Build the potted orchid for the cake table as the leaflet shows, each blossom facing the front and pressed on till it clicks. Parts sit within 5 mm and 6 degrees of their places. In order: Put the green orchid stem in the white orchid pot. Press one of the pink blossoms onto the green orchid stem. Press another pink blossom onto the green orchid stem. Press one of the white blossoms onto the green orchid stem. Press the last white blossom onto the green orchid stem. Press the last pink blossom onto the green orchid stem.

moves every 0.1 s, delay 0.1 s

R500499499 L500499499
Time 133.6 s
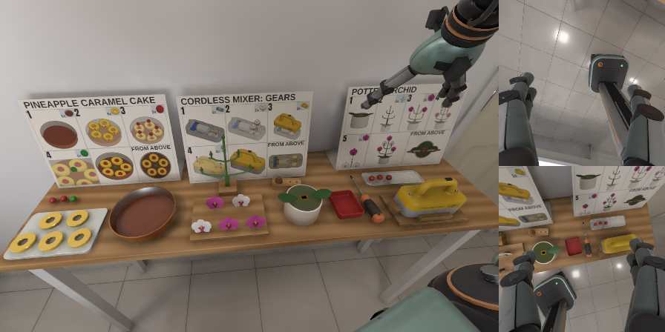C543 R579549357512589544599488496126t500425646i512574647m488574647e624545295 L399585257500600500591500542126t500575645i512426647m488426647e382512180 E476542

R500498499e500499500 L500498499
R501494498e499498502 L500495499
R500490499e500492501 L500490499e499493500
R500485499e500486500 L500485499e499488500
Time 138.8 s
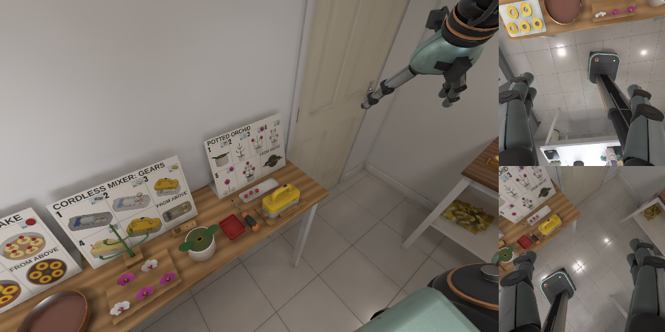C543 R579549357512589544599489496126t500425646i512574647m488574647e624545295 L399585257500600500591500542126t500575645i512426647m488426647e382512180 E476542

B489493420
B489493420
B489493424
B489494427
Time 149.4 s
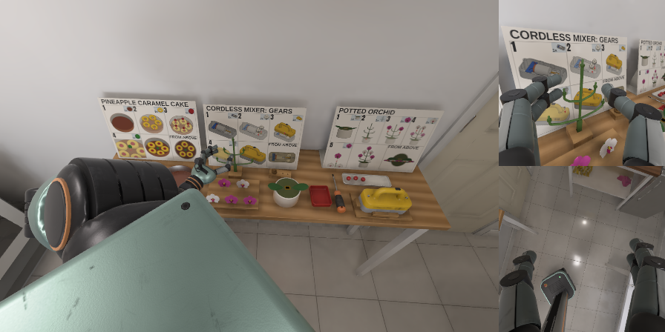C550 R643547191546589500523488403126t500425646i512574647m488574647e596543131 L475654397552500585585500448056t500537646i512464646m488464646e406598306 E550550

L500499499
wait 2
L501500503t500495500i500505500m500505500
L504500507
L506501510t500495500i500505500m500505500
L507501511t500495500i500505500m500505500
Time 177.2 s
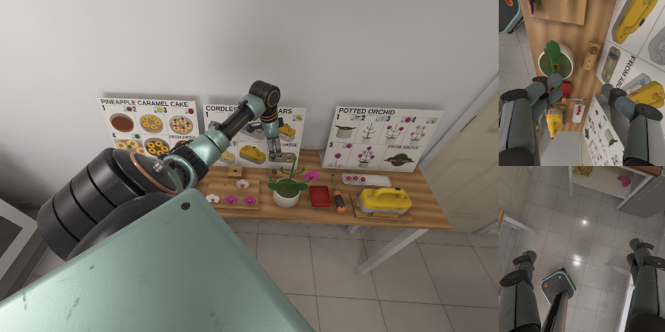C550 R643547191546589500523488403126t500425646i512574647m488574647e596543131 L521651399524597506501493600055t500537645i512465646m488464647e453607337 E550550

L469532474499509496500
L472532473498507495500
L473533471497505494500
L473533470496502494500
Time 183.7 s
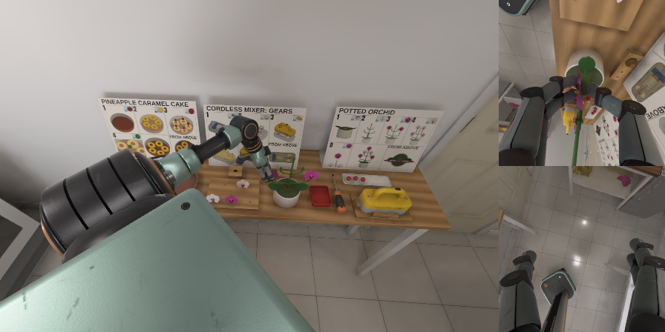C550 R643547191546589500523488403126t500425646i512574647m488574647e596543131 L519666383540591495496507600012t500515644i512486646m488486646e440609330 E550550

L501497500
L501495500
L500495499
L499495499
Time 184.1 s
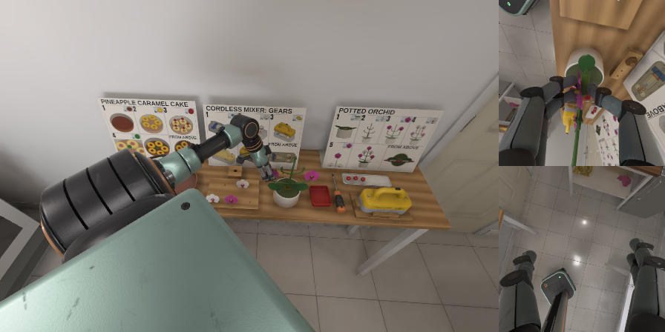C550 R643547191546589500523488403126t500425646i512574647m488574647e596543130 L520665382540591494496508600012t500515644i512486646m488486647e439609330 E550550

hold
hold
hold
hold
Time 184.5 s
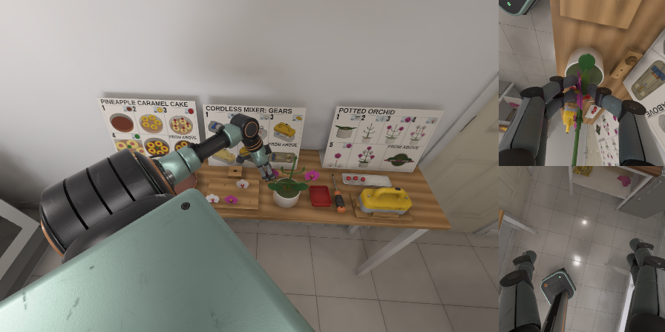C550 R643547191546589500523488403126t500425646i512574647m488574647e596543131 L520664382540591495496508600012t500515644i512486646m488486647e439609330 E550550

hold
L497502500500500498500t500483493i500516494m500516493
L495505500500500496500t500498500i500502500m500502500
Lt500501500i500499500m500499500
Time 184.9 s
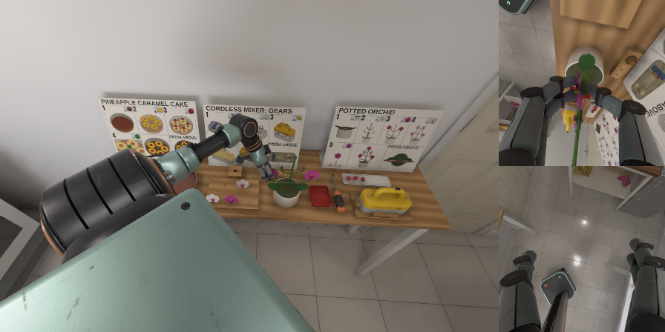C550 R643547191546589500523488403126t500425646i512574647m488574647e596543131 L519665382543590495497508600014t500516645i512485647m488485647e437608330 E550550

Lt500502500i500498500m500498500
Lt500503499i500497499m500497499
Lt500507499i500492499m500491499
Lt500517500i500484499m500484499
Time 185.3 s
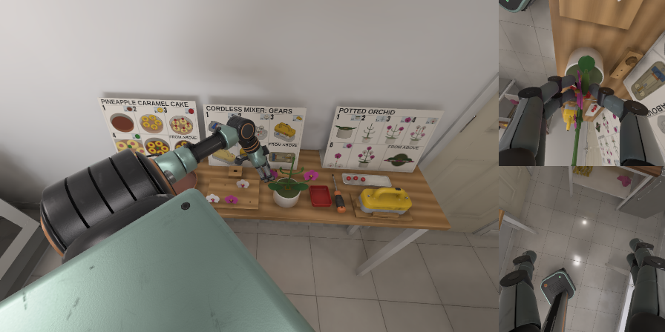C550 R643547191546589500523488403126t500425646i512574647m488574647e596543131 L519665382543590495497508600022t500520644i512481646m488481646e437608330 E550550

Lt500517501i500482500m500483500
L500500499t500512501i500487500
hold
hold
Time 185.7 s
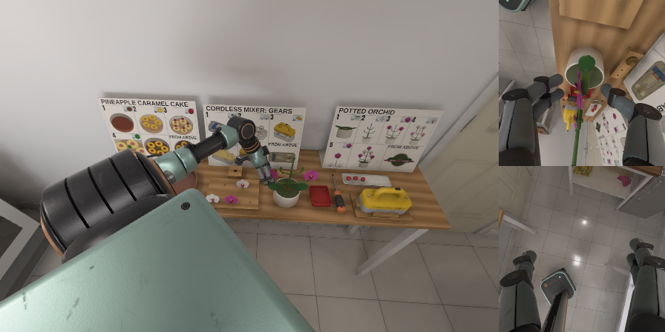C550 R643547191546589500523488403126t500425646i512574647m488574647e596543131 L519666382543590495497508600054t500536645i512465646m488465646e437608330 E550550

hold
hold
L493497499501501501500
L485497498503502503500
L474505500505504505500
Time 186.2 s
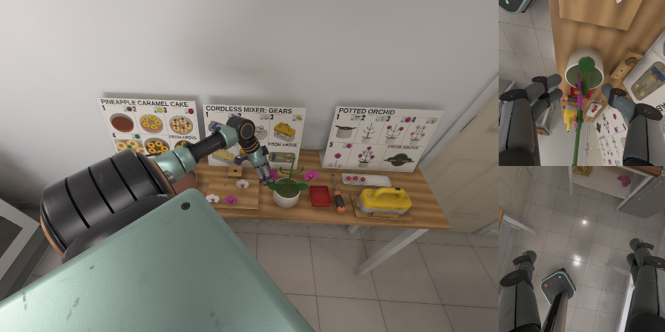C550 R643547191546589500523488403126t500425646i512574647m488574647e596543131 L516665382541591496498506600055t500537645i512464646m488465646e434606330 E550550

L465515504505505507500
L461522512505504507500
L460526519504503505500
L459528523501502502500
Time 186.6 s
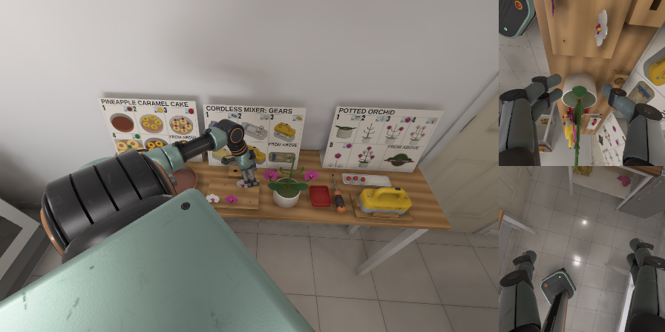C550 R643547191546589500523488403126t500425646i512574647m488574647e596543131 L500674387532595500504499600055t500537645i512464646m488465646e428603330 E550550

L462525524500501499500
L477514515500500498500
L491504504
hold
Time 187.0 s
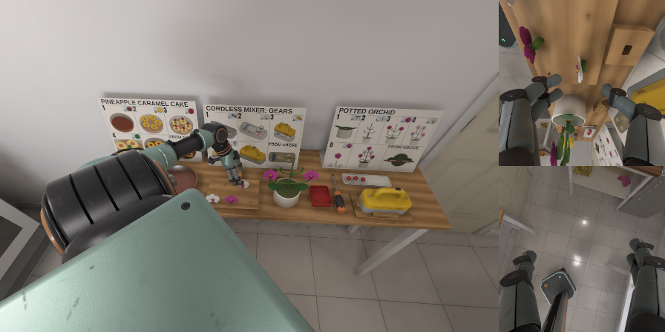C550 R643547191546589500523488403126t500425646i512574647m488574647e596543130 L490681394534594499505499600055t500537645i512464646m488465646e428602331 E550550

hold
L500499499
hold
L500503500t500495500i500505500m500505500
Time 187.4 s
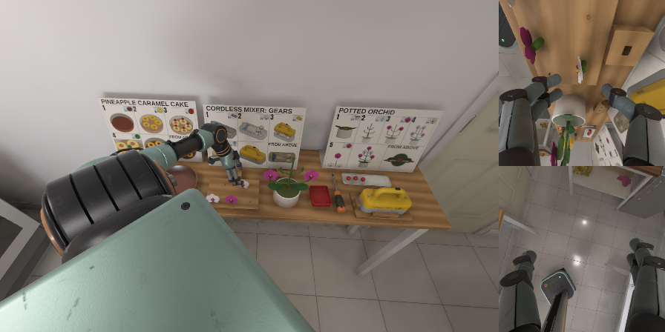C550 R643547191546589500523488403126t500425646i512574647m488574647e596543131 L490681394534594499505499600055t500537645i512464646m488465646e428602331 E550550

L501509499
L502515499500501499500t500495500m500505500
L502518499t500495500i500504500m500505500
L503518499t500495500i500505500m500505500
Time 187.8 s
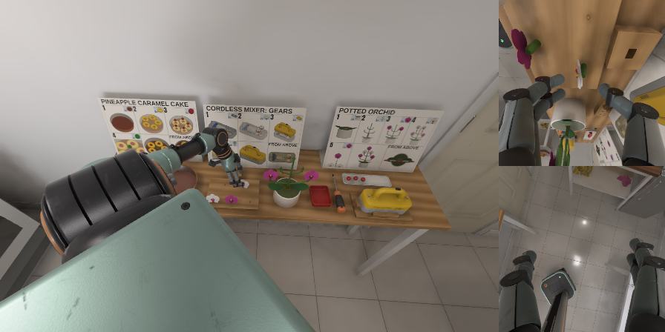C550 R643547191546589500523488403126t500425646i512574647m488574647e596543131 L491687394535594499506499600045t500531645i512469646m488470647e433606330 E550550

L503517499t500495500m500505500
L502514500t500495500i500504500m500505500
L501511500t500495500i500504500m500505500
L500508499t500495500i500504500m500505500
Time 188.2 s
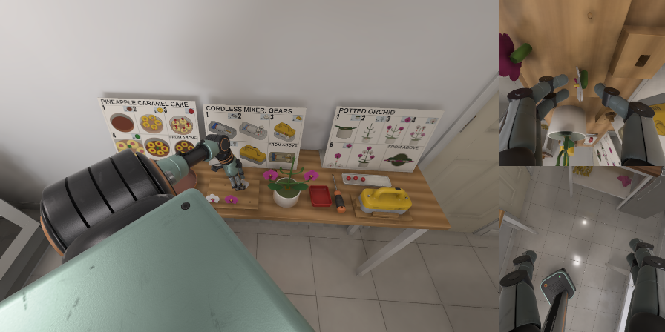C550 R643547191546589500523488403126t500425646i512574647m488574647e596543131 L492694394535594499506499600033t500525645i512474646m488476646e438610329 E550550

L500505499t500495500i500504500m500505500
L500502500t500495500i500504500m500505500
Lt500495500i500504500m500505500
Lt500495500i500504500m500505500
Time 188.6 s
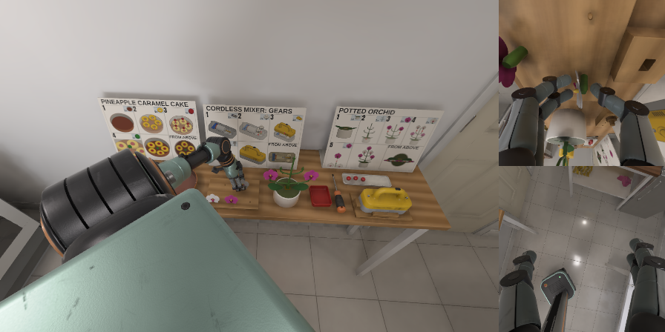C550 R643547191546589500523488403126t500425646i512574647m488574647e596543131 L492696394535594499506499600022t500519645i512479646m488481646e439610329 E550550

Lt500495500i500504500m500505500
Lt500495500i500504500m500505500
Lt500501500i500504500m500500499
L499496499t500488495i500508497m500509496
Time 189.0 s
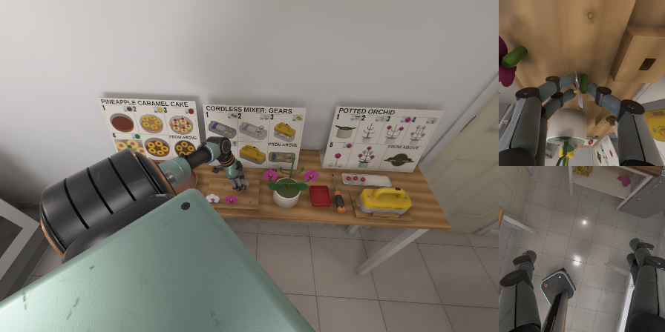C550 R643547191546589500523488403126t500425646i512574647m488574647e596543131 L492696394535594499506499600017t500516646i512481647m488484647e439610329 E550550

L499492499t500476487i500517493m500519492
L499485500t500466480i500524489m500526488
L499477500t500469481i500524489
L500472499500499500500
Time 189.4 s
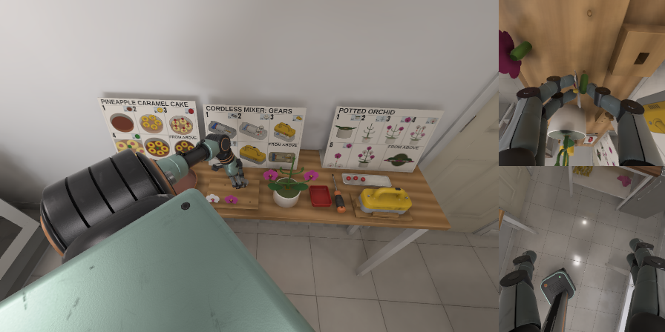C550 R643547191546589500523488403126t500425646i512574647m488574647e596543131 L492690394534594499505499600013t500513644i512483646m488485646e435608329 E550550

L501469499t500470482i500525488
L501475498m500526487
hold
L500497499
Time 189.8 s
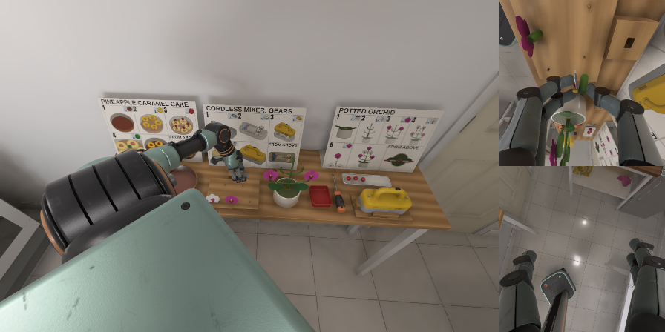C550 R643547191546589500523488403126t500425646i512574647m488574647e596543131 L493680393534594500505499600013t500513644i512483646m488485646e430603331 E550550

hold
L500499500
hold
hold
L499499500
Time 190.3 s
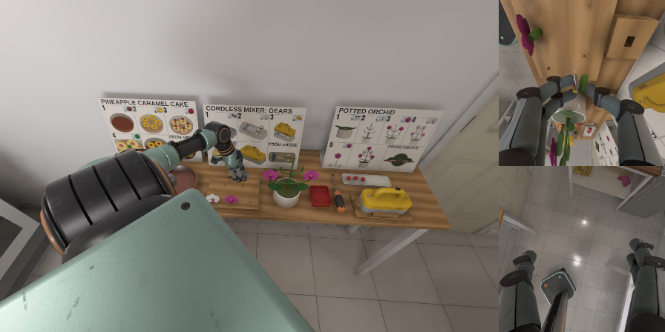C550 R643547191546589500523488403126t500425646i512574647m488574647e596543131 L493680394534594499505499600013t500513644i512483646m488485646e430603331 E550550

hold
L499499500
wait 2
L514484503503503502500
L529469507507506503500
L535463508507505503500
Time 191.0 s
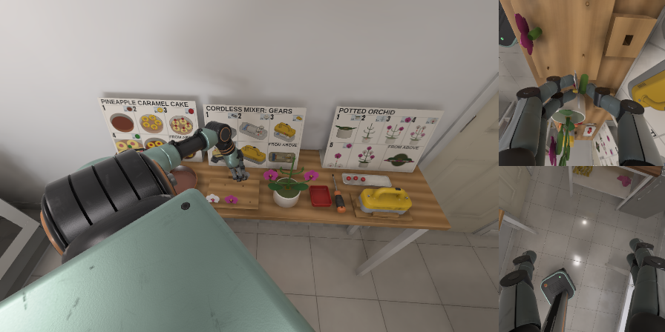C550 R643547191546589500523488403126t500425646i512574647m488574647e596543131 L498676395533594501508496600013t500513644i512483646m488485646e433603332 E550550

L535463507506503502500
L535464506504502500500t500471483
L535464505503500499500
L535466504501498498500
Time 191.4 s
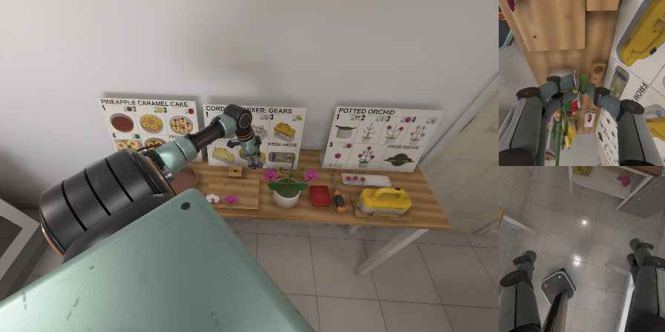C550 R643547191546589500523488403126t500425646i512574647m488574647e596543131 L513660398531595507512488599013t500513644i512483646m488485646e442605335 E550550

L536465504500496498500
L537467503499495498500
L538469500497495499500
L539472494496495500500
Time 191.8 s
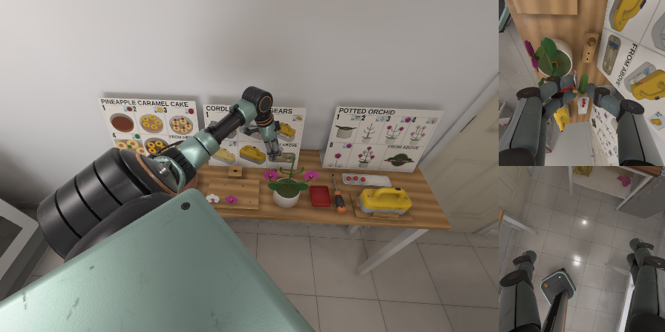C550 R643547191546589500523488403126t500425646i512574647m488574647e596543131 L527647400533594509507488599013t500513644i512483646m488485646e454607338 E550550

L539477488494496500500
L534487480492499500500
L528497473491502500500
L517511468490505499500
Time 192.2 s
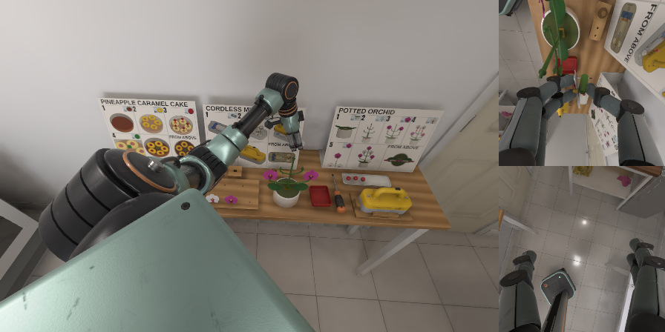C550 R642547191546589500523488403126t500425646i512574647m488574647e595543131 L545638394533595500502499600013t500513644i512483646m488485646e475608337 E550550

L507520467490507499500
L501515478493506499500
hold
hold
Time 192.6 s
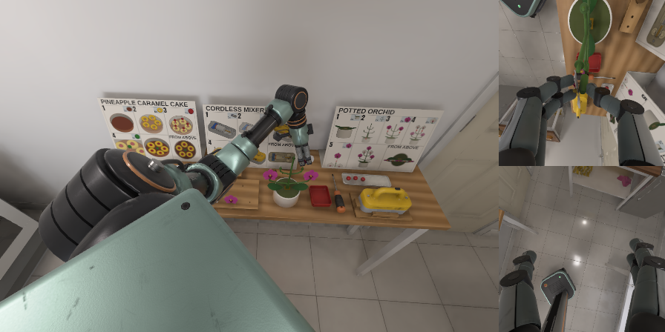C550 R642547191546589500523488403126t500425646i512574647m488574647e596543131 L549644382533593487510511599013t500513644i512483646m488485646e477610334 E550550

Lt500472484i500526487
hold
L497501500
L496502500
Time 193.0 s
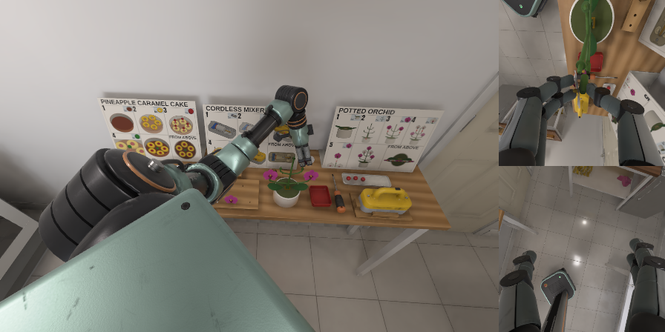C550 R642547191546589500523488403126t500425646i512574647m488574647e595543131 L549644383533593486511511599013t500513644i512483646m488485646e476610334 E550550

L497504500
L498506500501499500500
L498507500
L499506500500500500500
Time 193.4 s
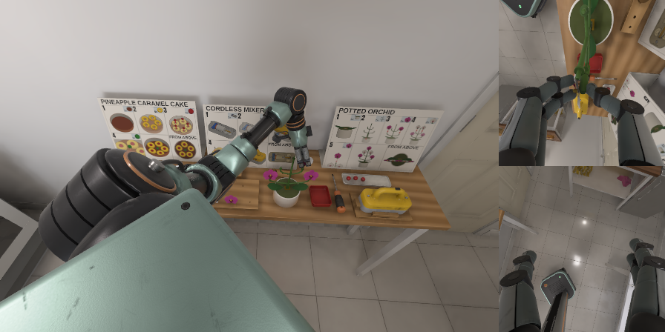C550 R642547191546589500523488403126t500425646i512574647m488574647e596543131 L548647383533594487510510599013t500513644i512483646m488485646e476611334 E550550

L499506500
L499506499
L498507499
L498506500
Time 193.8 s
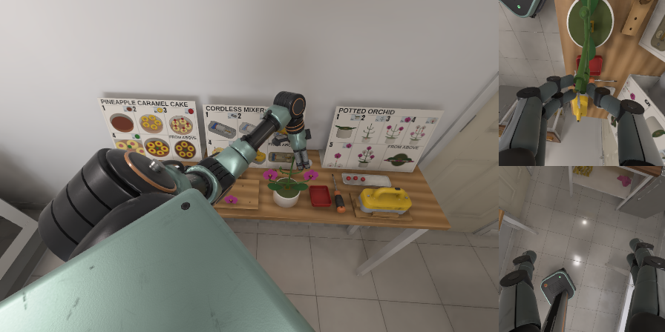C550 R642547191546589500523488403126t500425646i512574647m488574647e596543131 L548650383533593487510510599013t500513644i512483646m488485646e476612333 E550550

hold
hold
L499500500
L499498500
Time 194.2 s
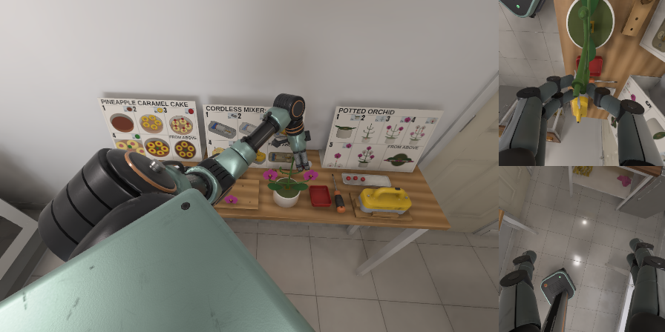C550 R643547191546589500523488403126t500425646i512574647m488574647e596543131 L548651383533593487510510599013t500513644i512483646m488485646e476612333 E550550

L498496500
L498494500
hold
hold
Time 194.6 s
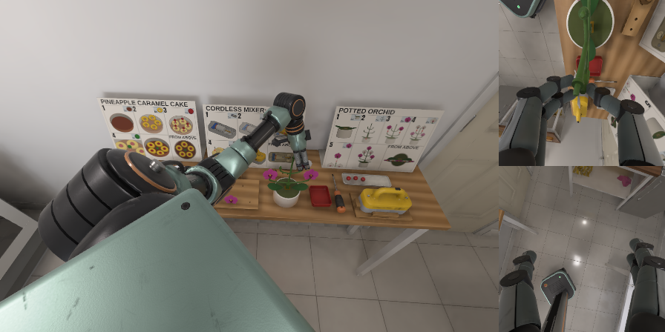C550 R642547191546589500523488403126t500425646i512574647m488574647e596543130 L548650383533594487510510599013t500513644i512483646m488485646e476611333 E550550

hold
hold
L499501500t500478489i500520491m500520491
L500503500500500501500t500492497i500507498m500507498
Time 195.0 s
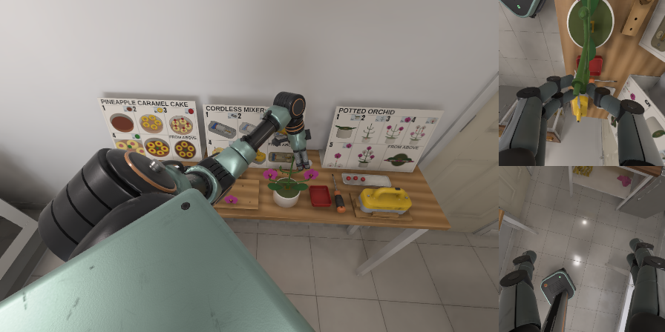C550 R642547191546589500523488403126t500425646i512574647m488574647e596543131 L548650383533594487510510599013t500513644i512483646m488485646e476611333 E550550

Lt500501500i500499500m500499500
L499500499t500502500i500498500m500498500
Lt500503500i500497500m500497500
Lt500503500i500496500m500496500
